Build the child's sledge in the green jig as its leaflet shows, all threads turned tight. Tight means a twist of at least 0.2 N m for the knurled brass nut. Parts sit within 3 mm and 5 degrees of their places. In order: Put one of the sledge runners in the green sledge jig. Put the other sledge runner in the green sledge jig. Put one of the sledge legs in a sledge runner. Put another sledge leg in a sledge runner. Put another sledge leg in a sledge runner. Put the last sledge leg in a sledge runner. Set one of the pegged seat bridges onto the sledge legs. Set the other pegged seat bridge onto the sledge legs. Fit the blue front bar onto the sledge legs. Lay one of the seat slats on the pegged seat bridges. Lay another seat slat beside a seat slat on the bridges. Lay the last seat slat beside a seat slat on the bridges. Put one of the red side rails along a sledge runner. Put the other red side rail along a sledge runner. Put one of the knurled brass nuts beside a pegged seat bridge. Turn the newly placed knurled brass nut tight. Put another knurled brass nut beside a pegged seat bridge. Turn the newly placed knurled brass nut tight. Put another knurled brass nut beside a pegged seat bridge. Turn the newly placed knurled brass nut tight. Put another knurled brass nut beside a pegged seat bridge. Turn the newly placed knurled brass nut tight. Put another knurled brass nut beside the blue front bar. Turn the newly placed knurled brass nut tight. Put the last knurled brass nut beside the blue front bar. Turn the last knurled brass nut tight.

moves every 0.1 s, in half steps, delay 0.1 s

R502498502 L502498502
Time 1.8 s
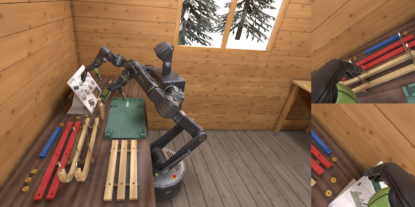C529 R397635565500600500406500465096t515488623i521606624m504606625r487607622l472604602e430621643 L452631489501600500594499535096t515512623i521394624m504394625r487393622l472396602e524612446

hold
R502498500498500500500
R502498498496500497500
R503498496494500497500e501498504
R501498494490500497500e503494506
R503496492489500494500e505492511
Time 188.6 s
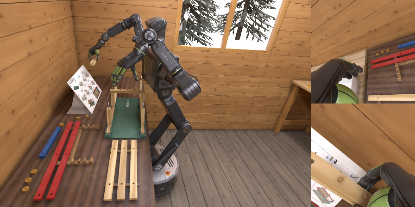C529 R374628661500600500401500487028t516524624i524567626m506567626r490543556l478542551e463543680 L474587452500600500584500554096t515512623i521394624m504394625r487393622l472396602e547589450

B498565514
B498567515
B498567515
B499567514
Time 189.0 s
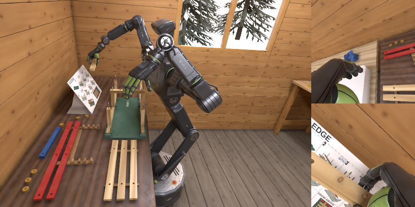C529 R382628629500600500402500483028t516524624i524567626m506567626r490543556l478542551e470544652 L491587425500600500582500557096t515512623i521394624m504394625r487393622l472396602e564589427

B499565514
B499565514
B498563513
B498560513
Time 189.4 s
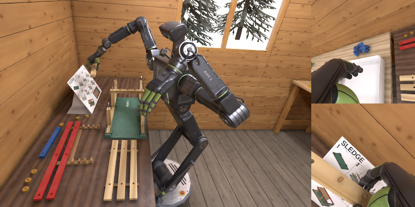C529 R392628597500600500402500479028t516524624i524567626m506567626r490543556l478542551e478544624 L509587398500600500580500561096t515512623i521394624m504394625r487393622l472396602e582589403

B499557512
B499553512
B499549511
B499543510
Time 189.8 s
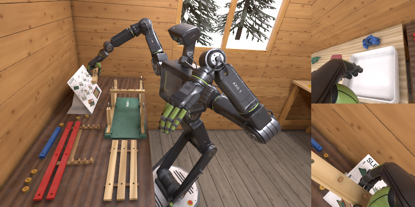C529 R401628570500600500403500475028t516524624i524567626m506567626r490543556l478542551e487544600 L526587376500600500577500563096t515512623i521394624m504394625r487393622l472396602e598589382

B499538508
B499533507
B500527505
B500521504
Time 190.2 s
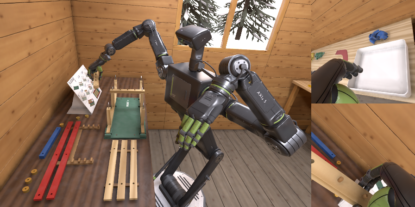C529 R408628553500600500404500473028t516524624i524567626m506567626r490543556l478542551e493544584 L537587362500600500576500565096t515512623i521394624m504394625r487393622l472396602e610589369

B500515503
B500508502
hold
hold
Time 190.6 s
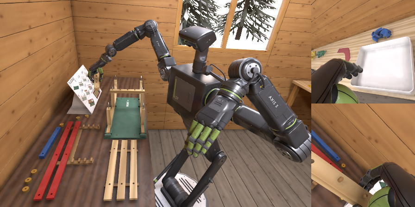C529 R410627547500600501404500472028t516524624i524567626m506567626r490543556l478542551e496544577 L541587357500600500575500566096t515512623i521394624m504394625r487393622l472396602e615589364

E499500
E485503
E456509
E422516
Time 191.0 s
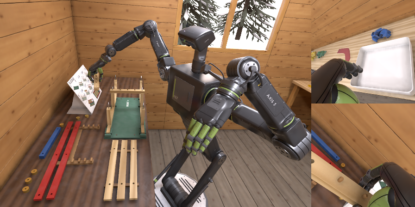C529 R410628548500600500404500472028t516524624i524567626m506567626r490543556l478542551e496544577 L540587358500600500575500566096t515512623i521394624m504394625r487393622l472396602e615589364

E393522
E378525
E381524
E400520
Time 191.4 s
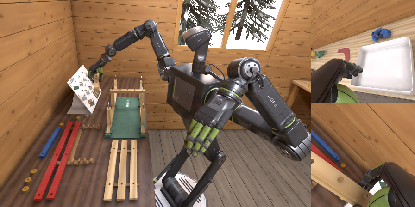C529 R410628548500600500404500472028t516524624i524567626m506567626r490543556l478542551e496544577 L541587357500600500575500566096t515512623i521394624m504394625r487393622l472396602e615589364

E435513
hold
hold
hold
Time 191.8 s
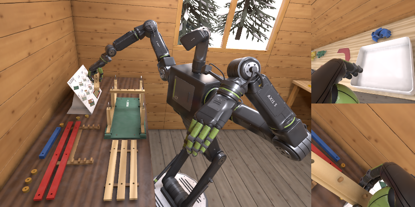C529 R410628548500600500404500472028t516524624i524567626m506567626r490543556l478542551e496544577 L541587357500600500575500566096t515512623i521394624m504394625r487393622l472396602e615589364

hold
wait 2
R519502494500488500500
R539508485500474500500
R560514479500458500500
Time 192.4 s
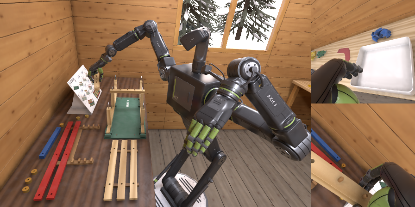C529 R411628547500600500405500469028t516524624i524567626m506567626r490543556l478542551e497544579 L540587357500600500575500566096t515512623i521394624m504394625r487393622l472396602e615589364

R576520474500444500500
R588524467500434500500e537570571
R595526462502430499500
R597526458502430499500
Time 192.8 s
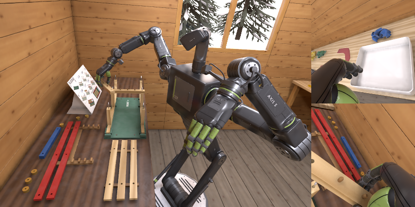C529 R426632542499600501424500435028t516524624i524567626m506567626r490543556l478542551e504556593 L541587358500600500575500566096t515512623i521394624m504394625r487393622l472396602e615589364

R596526459500430500500
R596528459499428498500
R595528462501428497500e498540516
R585528466501436497500e492526508
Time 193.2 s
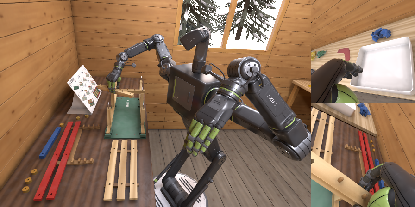C529 R446638533498600501466500406028t516524624i524567626m506567626r490543556l478542551e509569602 L541587357500600500575500566096t515512623i521394624m504394625r487393622l472396602e615589364

R574526470501446497500
R552524480501462497500
R528522488500478500500
R511514495
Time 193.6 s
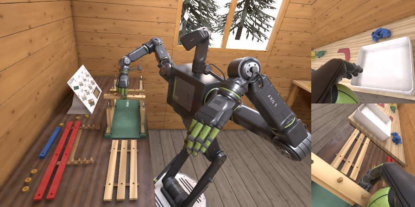C529 R462644527498600501506501400028t516524624i524567626m506567626r490543556l478542551e507574603 L541587357500600500575500566096t515512623i521394624m504394625r487393622l472396602e615589364

R504504500499498498500
hold
hold
R501504497498500501500
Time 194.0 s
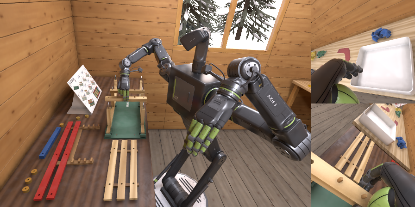C529 R463646527498600500510501400028t516524624i524567626m506567626r490543556l478542551e506575603 L541587357500600500575500566096t515512623i521394624m504394625r487393622l472396602e615589364

R501510497
R501512497496498502500
R501510497
R500504500496500502500
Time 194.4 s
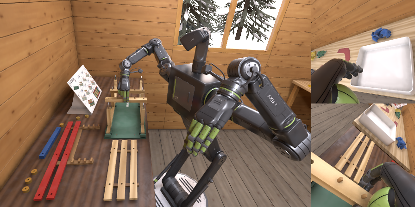C529 R463648526498600499510499401028t516524624i524567626m506567626r490543556l478542551e505576603 L541587357500600500575500566096t515512623i521394624m504394625r487393622l472396602e615589364

hold
R500500500
R502506499
R502508499
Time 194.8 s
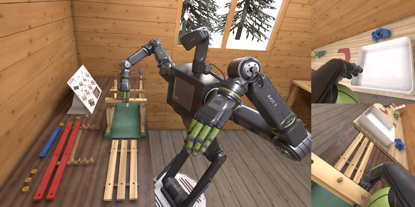C529 R463649526497600497510498401028t516524624i524567626m506567626r490543556l478542551e506576603 L541587357500600500575500566096t515512623i521394624m504394625r487393622l472396602e615589364

R500508500
hold
Ri499493498m500494497
hold
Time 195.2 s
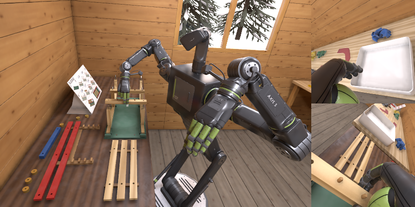C529 R463651526497600497510498401028t516524624i524567626m506567626r490543556l478542551e505576603 L541587357500600500575500566096t515512623i521394624m504394625r487393622l472396602e615589364

hold
hold
hold
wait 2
R499510498503500497500
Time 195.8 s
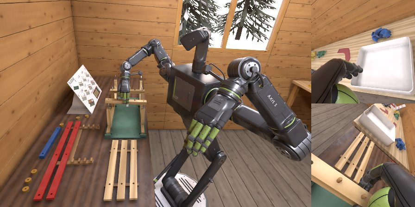C529 R463651526497600497510498401027t516524624i523566625m507567625r490543556l478542551e505576603 L541587357500600500575500566096t515512623i521394624m504394625r487393622l472396602e615589364

R499524498507498495500
R499534498505498496500
R500534500
R502528499
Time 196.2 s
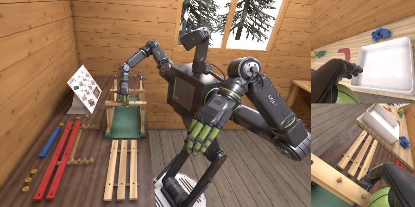C529 R463656526500600500511500401027t516524624i523566625m507567625r490543556l478542551e501579602 L541587357500600500575500566096t515512623i521394624m504394625r487393622l472396602e615589364

R502518499
R502514499
R500512500
R500506500
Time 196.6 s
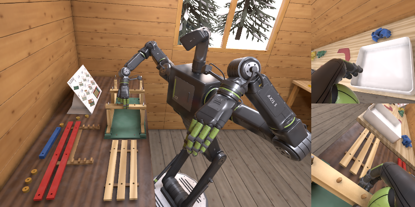C529 R463661525500600500511500401027t516524624i523566625m507567625r490543556l478542551e499580602 L541587357500600500575500566096t515512623i521394624m504394625r487393622l472396602e615589364

R500502500t500510498i500495499m499496499
Rt500503500i500498500m500499500
Rt500499500i500501500m500501500
Rt500497500i500503500m500503500
Rt500495500i500505500m500505500
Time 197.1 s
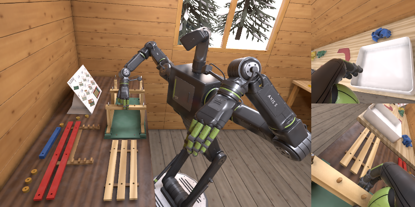C529 R463662525499600500511500401030t516522625i524567626m506567625r490543556l478542551e499581602 L541587357500600500575500566096t515512623i521394624m504394625r487393622l472396602e615589364

Rt500495500i500507500m500506500r500498504l500499502
Rt499498500i500505500r500499503l501498505
Rr500498507l500499504
Rr500500504
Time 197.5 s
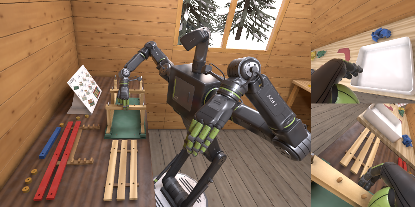C529 R463662525500600500511500401041t516518625i524574626m506574625r490542559l478540555e499581602 L541587357500600500575500566096t515512623i521394624m504394625r487393622l472396602e615589364

Rt500501500r500500504l500500502
Rr500500502
Rr500500502
Rr500500502l500500502
R503496501r500500502
R503484501r500499501
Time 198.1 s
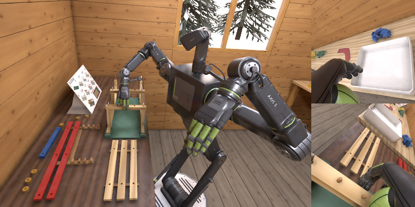C529 R463662525500600500511500401040t515519625i524574626m506574625r490541565l478540558e499581602 L541587357500600500575500566096t515512623i521394624m504394625r487393622l472396602e615589364

R500470500r500499501
R500458500l501499501
R500450500
R500438500
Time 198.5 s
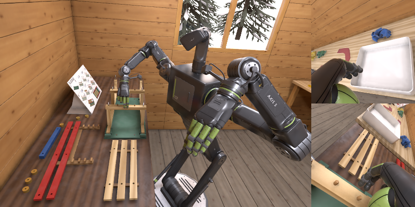C529 R463657526499600500511500401040t515519625i524574626m506574625r490540566l478540559e501579602 L541587357500600500575500566096t515512623i521394624m504394625r487393622l472396602e615589364

R500428500
R500428500499500498500
R500436500
R500450500
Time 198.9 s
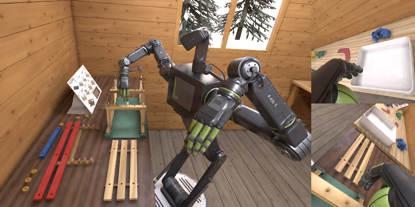C529 R463643525500600500511500401040t515519625i524574626m506574625r490540566l479539560e505576603 L541587357500600500575500566096t515512623i521394624m504394625r487393622l472396602e615589364

R500466500e506490499
R500482500
hold
hold
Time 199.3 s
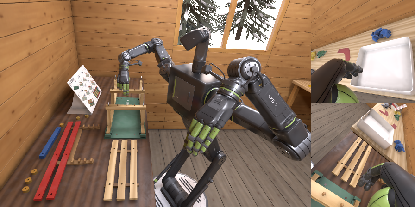C529 R463635526500600500511500401040t515519625i524574626m506574625r490540566l479539560e507574603 L541587357500600500575500566096t515512623i521394624m504394625r487393622l472396602e615589364

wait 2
B500500501
B501495509
B503485523
B505473539
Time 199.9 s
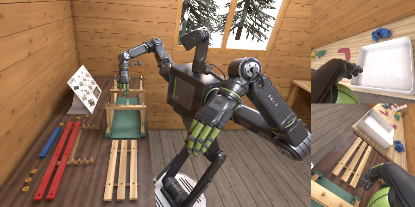C529 R463635525500600500512500401040t515519625i524574626m506574625r490540566l479539560e506574603 L542587357500600500575500566096t515512623i521394624m504394625r487393622l472396602e616589365

B507464552
B509457563
B510452569
B510451571
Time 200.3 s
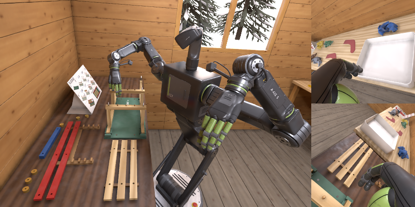C529 R448635520500600500526500404040t515519625i524574626m506574625r490540566l479539560e480574604 L551587366500600500564500577096t515512623i521394624m504394625r487393622l472396602e623589383

B510453569
B509458563
B507465553
B505474539
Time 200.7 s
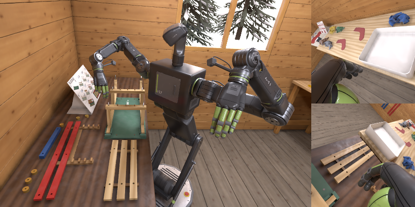C529 R430635511500600500545500411040t515519625i524574626m506574625r490540566l479539560e444574598 L561586380500600500547500588096t515512623i521394624m504394625r487393622l472396602e629589412

B503484523
hold
hold
hold
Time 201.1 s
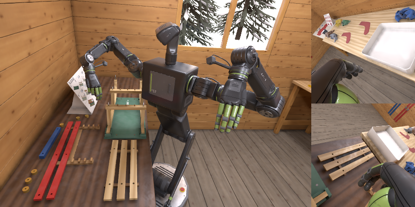C529 R423635505500600500552500415040t515519625i524574626m506574625r490540566l479539560e430574594 L564587386500600500540500592096t515512623i521394624m504394625r487393622l472396602e630589423

hold
hold
hold
hold
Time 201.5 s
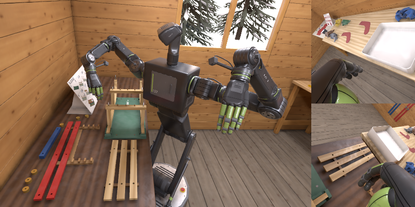C529 R424635505500600500552500415040t515519625i524574626m506574625r490540566l479539560e431574594 L565587385500600500540500591096t515512623i521394624m504394625r487393622l472396602e630589422

hold
R502498500
hold
R496502498500504500500t500501500i500499500
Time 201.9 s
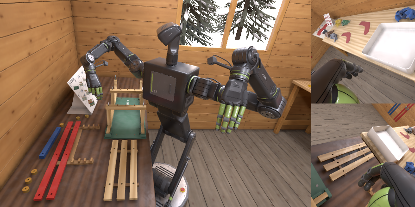C529 R424635505500600500552500415040t515519625i524574626m506574625r490540566l479539560e431574594 L565587385500600500541500591096t515512623i521394624m504394625r487393622l472396602e629589422

R482512493500514500500
R466526487500528500500
R451538480500542500500
R437546476500552500500
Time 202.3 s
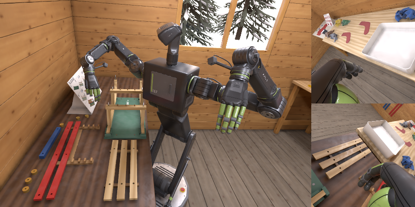C529 R420638504500600500543500410039t515520625i524573626m506574625r490540566l479539560e430574593 L565587385500600500541500591096t515512623i521394624m504394625r487393622l472396602e629589422

R427554472500562502500
R423558470500566502500
R427554470500562502500e467482453
R431550474500558502500e466478445
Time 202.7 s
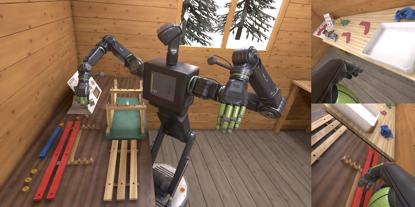C529 R405649498501600501501501400039t515520625i524573626m506574625r490540566l479539560e425573588 L565587385500600500541500591096t515512623i521394624m504394625r487393622l472396602e629589422

R437548474500554502500e464494449
R443544474498552502500e465542473
R439544474498552502500e466594495
R429550472498558504500
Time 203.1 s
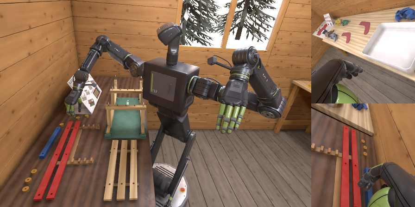C529 R392660492501600501462501408039t515520625i524573626m506574625r490540566l479539560e417575578 L565587385500600500541500591096t515512623i521394624m504394625r487393622l472396602e630589423

R421554471500564504500
R419558471500570504500e493704470
R419560469500570504500e502680438
R421558465500568504500e503642412
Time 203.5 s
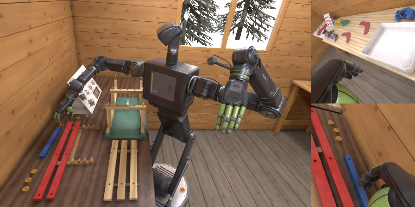C529 R376672486501600500425501434039t515520625i524573626m506574625r490540566l479539560e413612576 L565587385500600500541500591096t515512623i521394624m504394625r487393622l472396602e629589423

R427558468500566502500
R435552472502558502500
R447546478502548502500
R466536487500532502500
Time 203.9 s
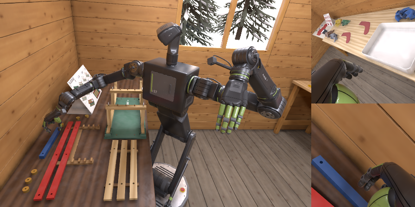C529 R360685479501600500403501475039t515520625i524573626m506574625r490540566l479539560e414636557 L565587385500600500541500591096t515512623i521394624m504394625r487393622l472396602e629589422

R482526493500518502500
hold
R498502500
R500498502500500502500
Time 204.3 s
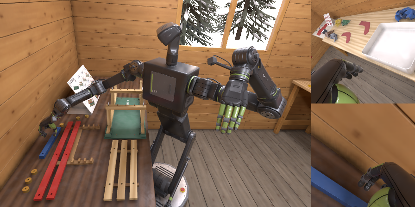C529 R355691477501600500400501491039t515520625i524573626m506574625r490540566l479539560e415641548 L565587385500600500541500591096t515512623i521394624m504394625r487393622l472396602e630589423

hold
R502502502
R500520500
R498536500
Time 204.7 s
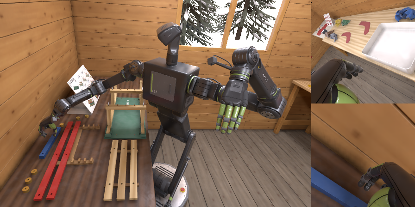C529 R354691477500600500400500491039t515520625i524573626m506574625r490540566l479539560e415641548 L565587385500600500541500591096t515512623i521394624m504394625r487393622l472396602e630589423

R498542500
R500538502500502500500
R502534500
R500526502
